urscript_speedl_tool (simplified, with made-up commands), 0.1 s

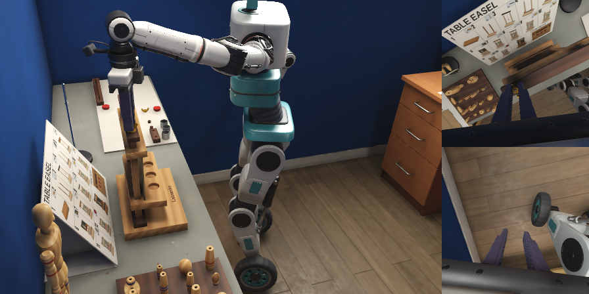R 190 1261 1943, 0 100 0, -4 0 -100, 36. L -225 559 976, 0 100 0, 4 0 100, 14. Base. Camera 1728, 1 54 84, 100 -3 0

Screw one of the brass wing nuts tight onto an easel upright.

right: speedl(in_tool([0.000, 0.000, 0.000, 0.00, 0.00, 0.00]), a=5)
right: rq_move(183)
left: speedl(in_tool([0.000, 0.000, 0.000, 0.00, 0.00, 0.00]), a=5)
left: rq_move(255)
set_base([0.000, 0.000, 0.00])
